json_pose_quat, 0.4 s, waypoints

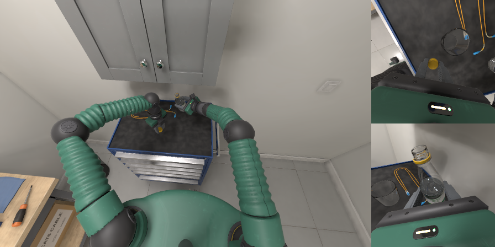R 755 121 149, 57 70 -43, 82 -47 33, 59. L 548 218 117, 5 2 -100, 84 -54 3, 31. Base. Camera 110 10 840, 57 6 -82, 11 -99 0
{"right": {"position": [0.755, 0.121, 0.149], "rotation": [0.134, -0.684, -0.498, -0.515], "gripper": 0.059}, "left": {"position": [0.548, 0.218, 0.117], "rotation": [0.001, 0.878, 0.478, 0.025], "gripper": 0.031}, "base": [0.000, 0.000, 0.000]}

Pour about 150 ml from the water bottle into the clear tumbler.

{"right": {"position": [0.759, 0.181, 0.149], "rotation": [0.071, -0.585, -0.590, -0.553], "gripper": 0.055}, "left": {"position": [0.542, 0.267, 0.157], "rotation": [0.021, 0.823, 0.560, 0.097], "gripper": 0.027}, "base": [0.001, 0.000, 0.000]}
